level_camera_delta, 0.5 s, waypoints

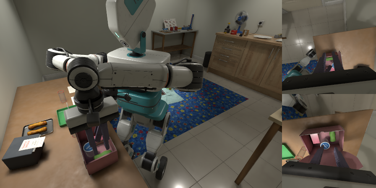R -188 491 446, -31 93 -21, 29 -12 -95, 44. L -126 392 303, 0 100 3, -86 1 -51, 26. Base. Camera 622, 0 53 85, 100 -1 0

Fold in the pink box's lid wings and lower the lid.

R440415579482579470487 L461493502
